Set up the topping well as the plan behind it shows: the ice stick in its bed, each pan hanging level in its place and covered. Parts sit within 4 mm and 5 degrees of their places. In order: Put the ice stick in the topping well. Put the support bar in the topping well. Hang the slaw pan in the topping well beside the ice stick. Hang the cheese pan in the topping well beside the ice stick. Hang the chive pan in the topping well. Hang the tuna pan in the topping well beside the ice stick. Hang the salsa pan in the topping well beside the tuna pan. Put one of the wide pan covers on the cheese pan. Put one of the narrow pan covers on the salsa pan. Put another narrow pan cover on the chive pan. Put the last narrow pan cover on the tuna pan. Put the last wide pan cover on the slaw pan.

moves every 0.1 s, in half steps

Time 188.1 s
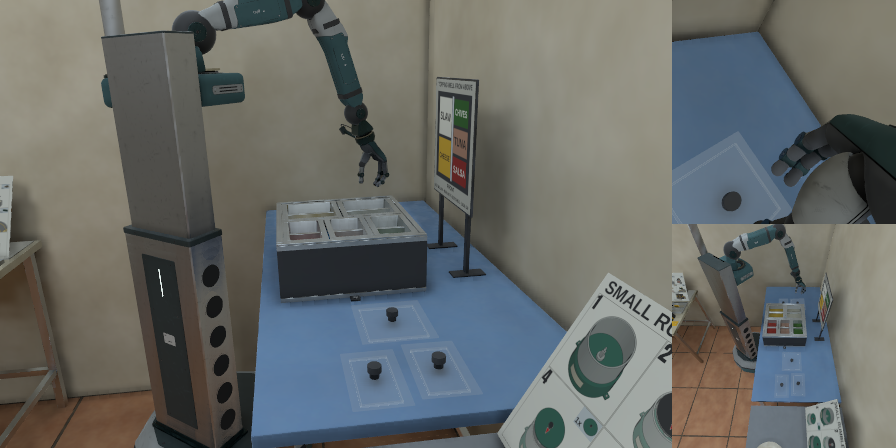C518 R526598667474596489588528538044t515517625i524576626m506577625e482456645

R498598501
R498590501
R499572498
R501552497
R501528497
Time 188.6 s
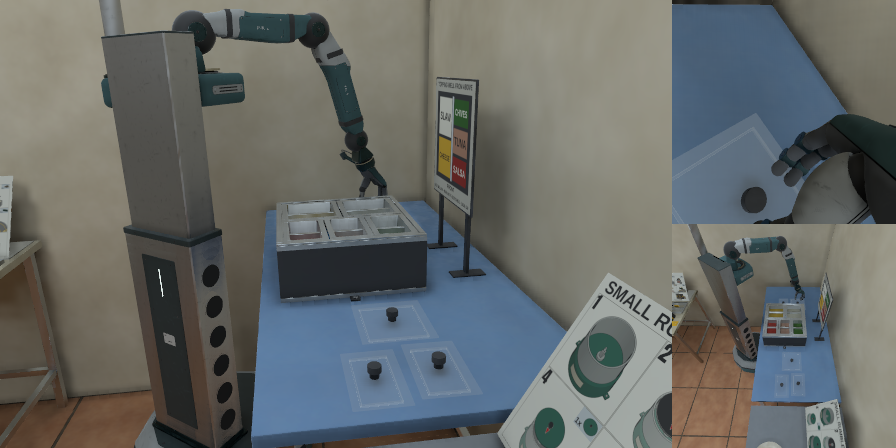C518 R526617667474596489588528538044t515517625i524576626m506577625e485476646

R500508500500500500500
hold
hold
R500514500
R500530500
R497538499
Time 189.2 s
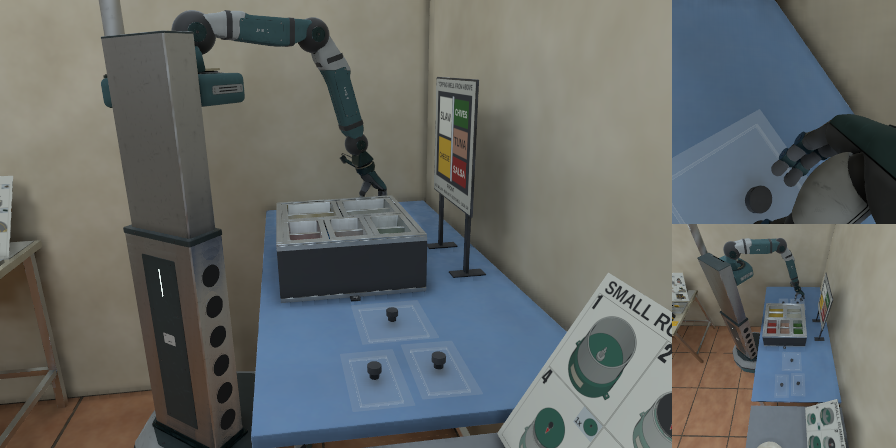C518 R526621667474596489588528538044t515517625i524576626m506577625e485481646

R500538500
R500536500
R500532500
R500518500
R497506499
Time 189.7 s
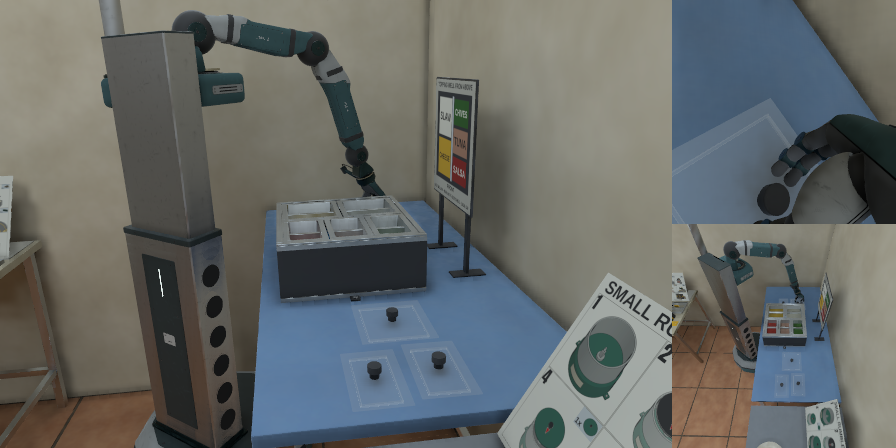C518 R526629668475596489588528538043t515517625i524575625m506577625e484489646

Rt500506500i500495500m500495500
R497504499500500500500
Rt500506500i500495500m500495500
Rt500505500i500495500m500495500
Rt500505500i500495500m500495500
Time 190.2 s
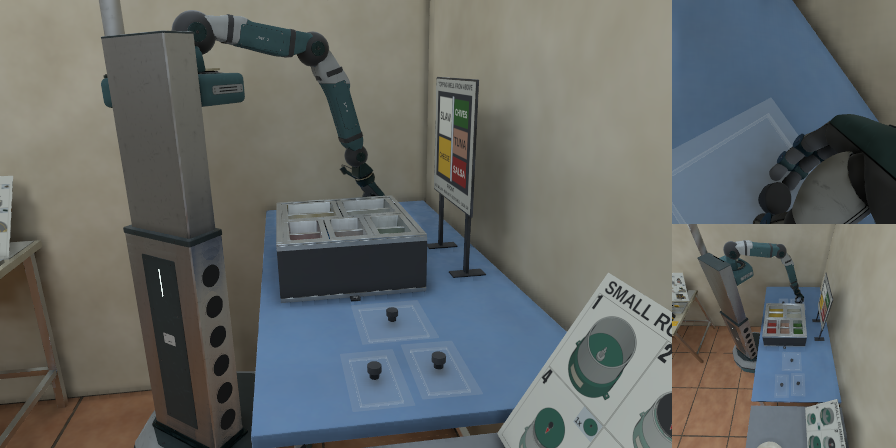C518 R526629668475596490589527538031t515524625i524569625m506571625e484489646

Rt500505500i500495500m500495500
Rt500505500i500495500m500495500
Rt500505500i500495500m500495500
Rt500500499i500499500m500495500
Rm500494500
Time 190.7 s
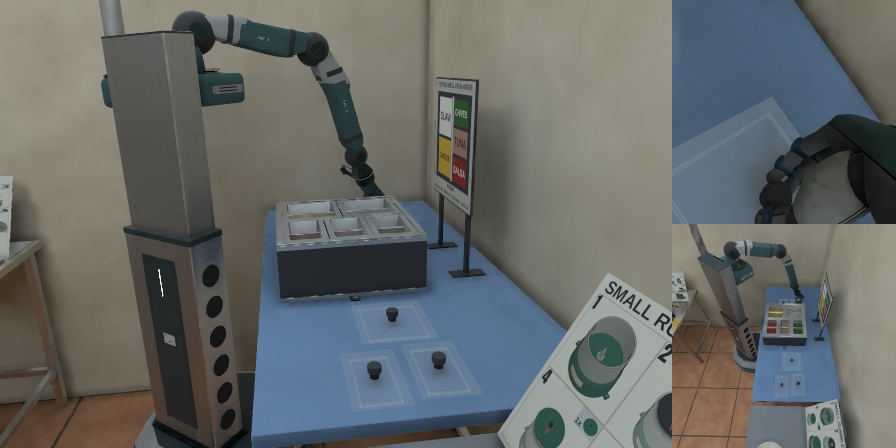C518 R525629667475596489589527538021t515528625i524564626m506564626e484489646

Rt500507498i500496499m500498499
Rt501514497i499494498m500497498
Rt501513498i499495499m500499498
Ri499494499m500496498
Rt501511497i499493498m500495497
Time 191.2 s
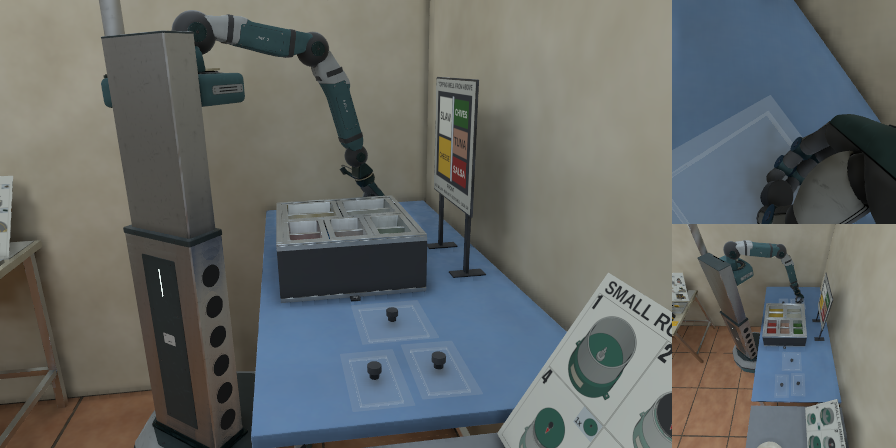C518 R525629667475596489589527538018t515531624i524564626m506564626e484489646

Rm500494497
hold
R500496500m500495498
R500480500
R500460500
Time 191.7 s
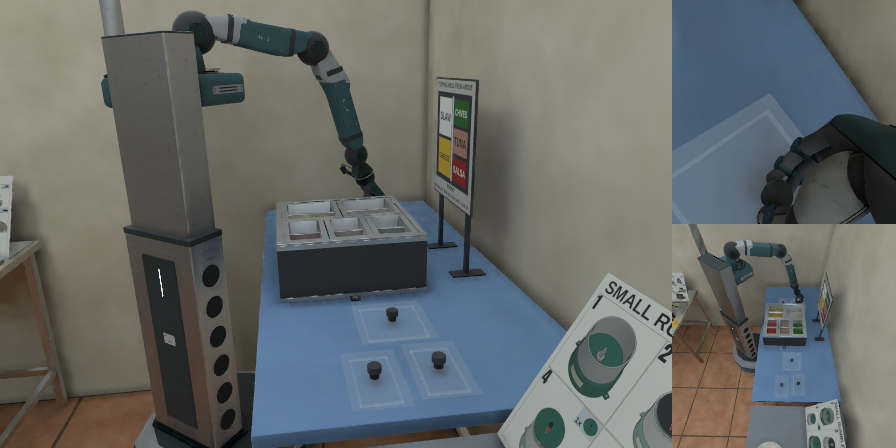C518 R525628667475596489589527538017t515531624i524563625m506563625e484488646

R500448500
R499444498t502511497m500494498
R500432500t502513496
R500420500t503515496i499493498m500493498
R500404500i499492498m499493497
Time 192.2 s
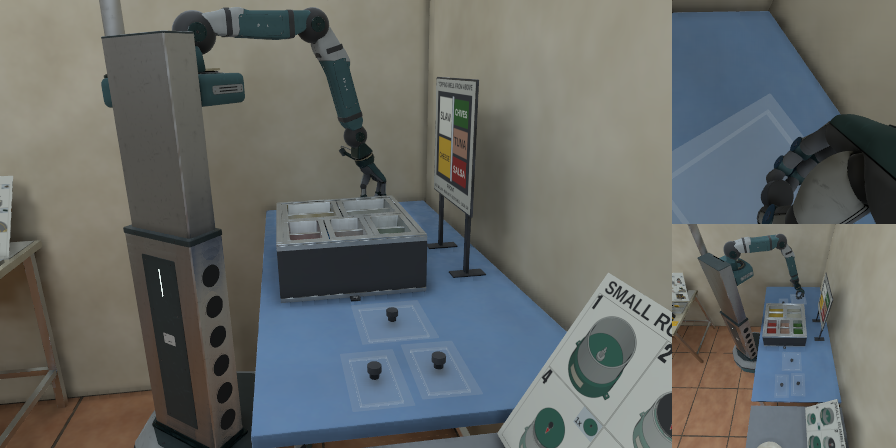C518 R526611667475596490589527538017t515531624i524563625m507563625e485471646

R500394500
R500388500
R501388496
R501396479500504500500
R502410455501510502500
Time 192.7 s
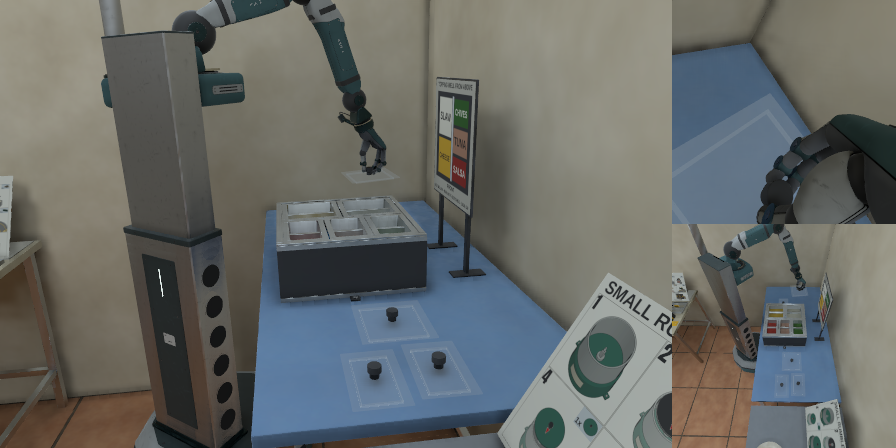C518 R526582666476596490589526537017t515531624i524563625m506563625e479444642

R501442426499516503500
R501474399499520503500
R495494388500524500500
R490498385500524500500
R484500385500524500500
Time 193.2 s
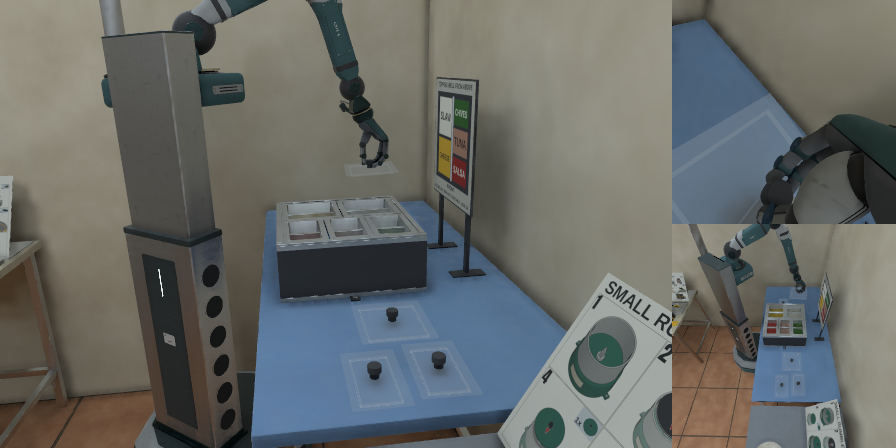C518 R524575641474596495594527519017t515531624i524563625m506563625e479435628

R480498387500524500500
R475500390500524500500
R472500402499522503500
R475500422501518502500
R480498444500514500500
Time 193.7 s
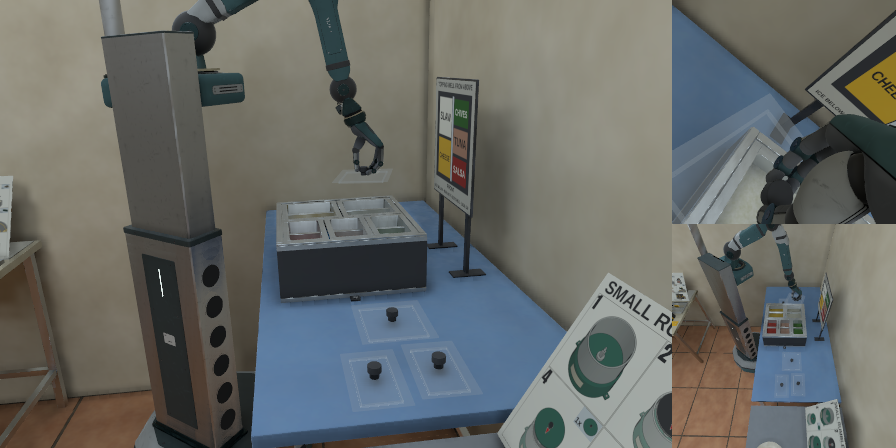C518 R518575616473596501596527499017t515531624i524563625m506563625e479432612

R488500468
hold
hold
hold
hold
hold
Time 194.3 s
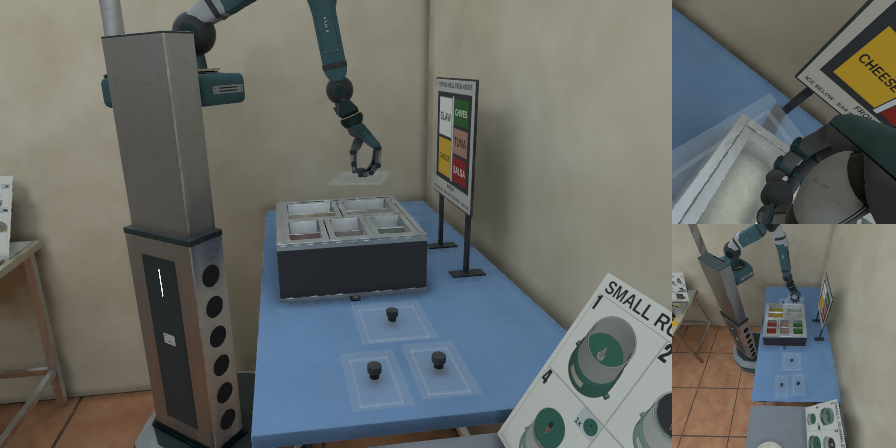C518 R516575612473596501596527496017t515531624i524563625m506563625e478432610

R500498500500500500500 B497500503
B488500510
B475500518
R496498495 B462500521
R496498495 B451500526
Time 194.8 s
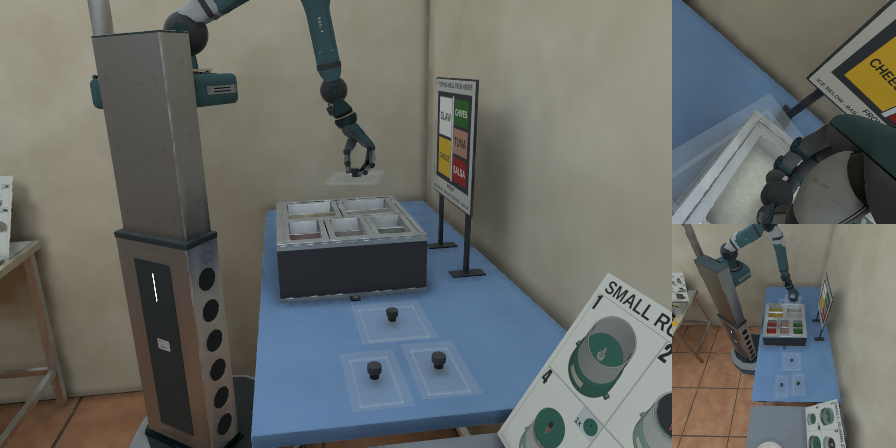C518 R510575613473596499596527503017t515531624i524563625m506563625e473431607

B443499534
B438499540
B437499542
B439499543
B443500541
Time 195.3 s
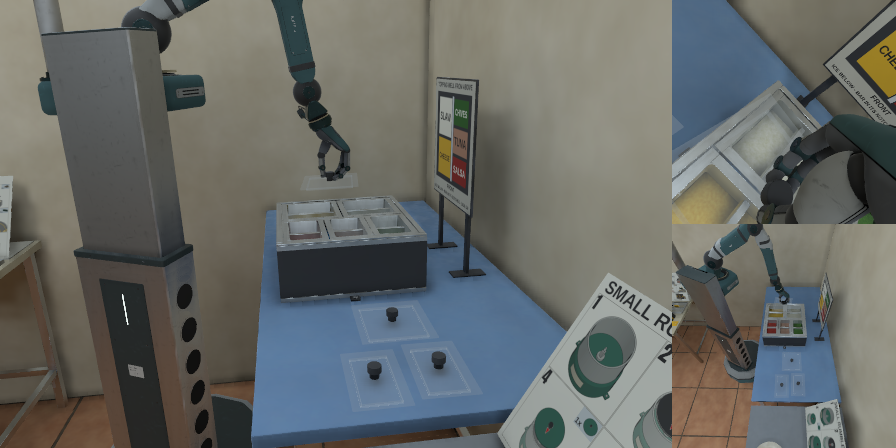C518 R491575602473596495594527519017t515531624i524563625m506563625e456431591

B450500535
B460501530
B473501522
B487501512
hold
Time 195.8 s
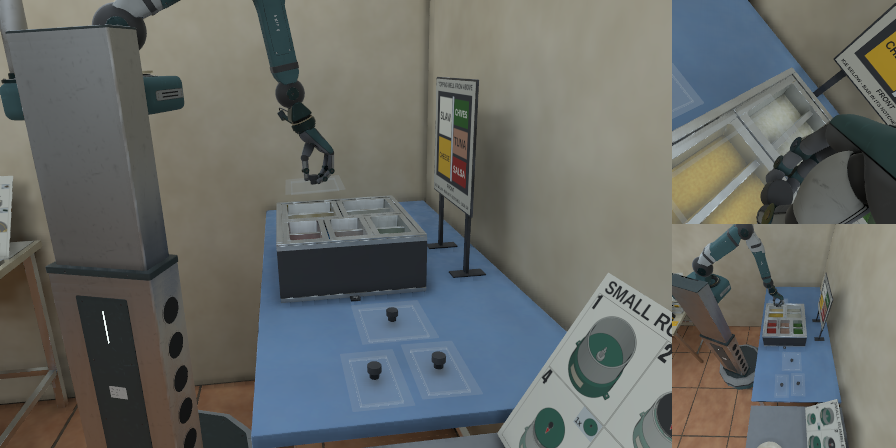C518 R482574593474596493592527527017t515531624i524563625m506563625e447431580

R503500503
hold
R499498496
hold
hold
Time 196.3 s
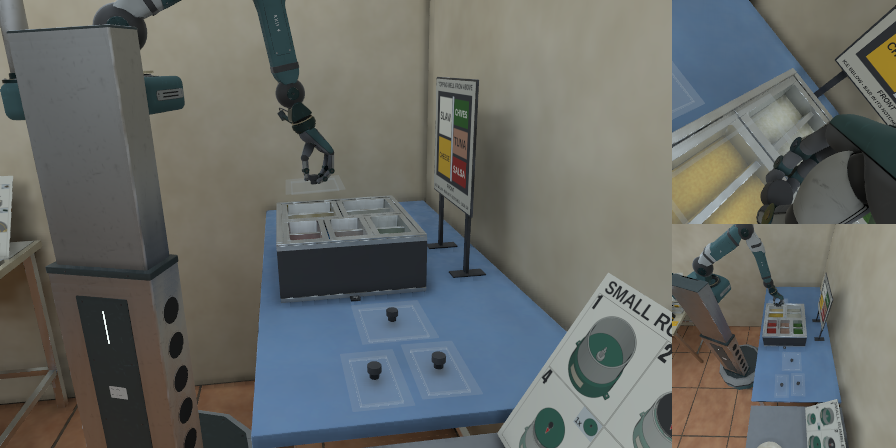C518 R482575594474596492592527528017t515531624i524563625m506563625e447431580

R492504513501498502500i498491497 B500500500
R482512523499496504500
R483530520499496504500
R490548516
R496554508501500502500
